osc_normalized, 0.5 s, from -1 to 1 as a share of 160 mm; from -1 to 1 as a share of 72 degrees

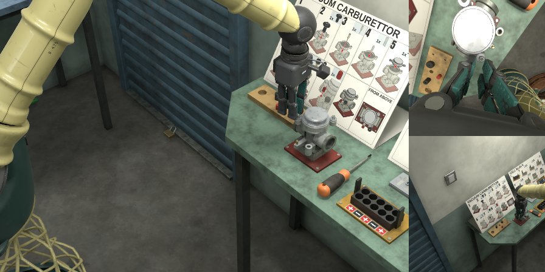R 819 -211 138, -1 1 -100, -91 -41 1, 16. Camera 176 -1190 1051, 29 70 -65, 90 -42 -5

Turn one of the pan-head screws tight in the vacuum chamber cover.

[-0.072, -0.109, 0.004, 0.002, -0.005, 0.818, 0.71]
